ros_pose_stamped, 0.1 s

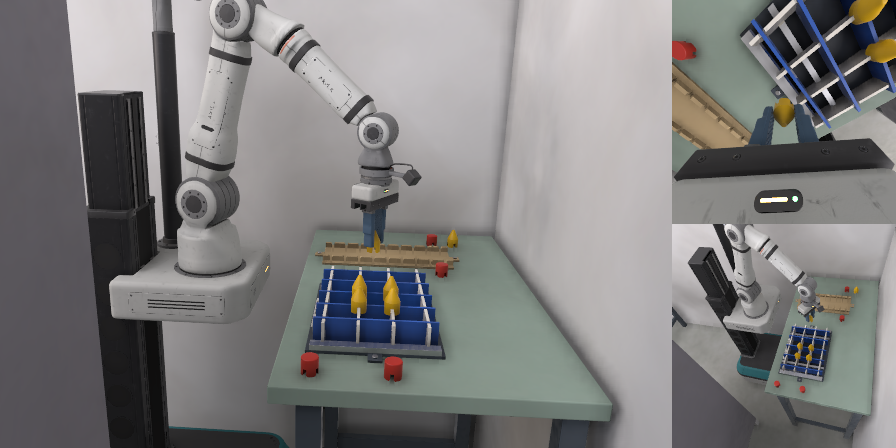R 438 -101 109, 0 1 -100, -53 -85 -1, 27. Camera 423 -1237 458, -6 96 -27, 100 6 2
pose: {position: {x: 0.4378, y: -0.1012, z: 0.1090}, orientation: {x: -0.961, y: 0.276, z: 0.000, w: 0.005}}
gripper: {position: 0.0268}

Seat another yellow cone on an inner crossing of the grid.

pose: {position: {x: 0.4227, y: -0.1587, z: 0.1039}, orientation: {x: -0.952, y: 0.305, z: 0.003, w: 0.001}}
gripper: {position: 0.0000}
